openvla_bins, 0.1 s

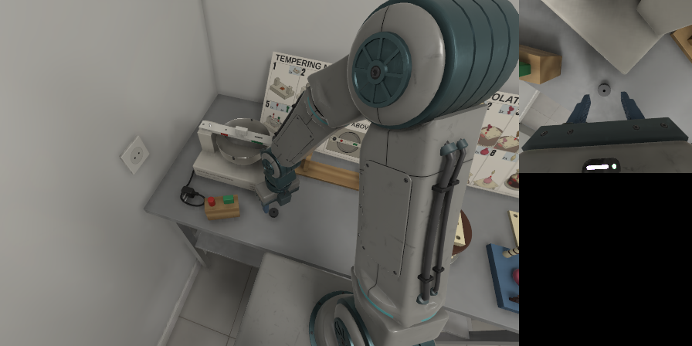R 47 93 729, -1 56 83, 88 -39 26, 56. Base. Camera 719, 0 -56 -83

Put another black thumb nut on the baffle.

128 131 131 128 128 128 130 128 128 128
